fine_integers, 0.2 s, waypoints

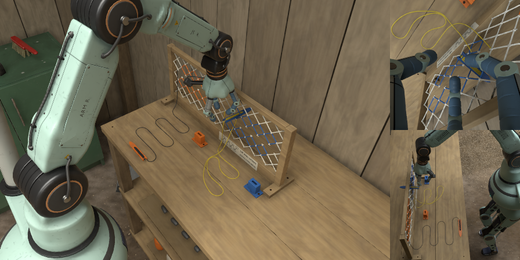R 523 66 1037, 14 2 -99, 96 22 15, 41, tips 0 -36 147, 21 12 147, -21 12 146. Base. Camera -51 -576 1742, 44 59 -68, 80 -60 -1
52265,6554,103662,18964,23730,1649,4062,0,-3613,14669,2092,1207,14706,-2139,1227,14641,0,0,0

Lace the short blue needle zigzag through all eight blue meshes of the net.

54051,6628,100475,21419,20749,2164,4066,0,-3597,14667,2173,1128,14717,-2142,1239,14637,1,8,0
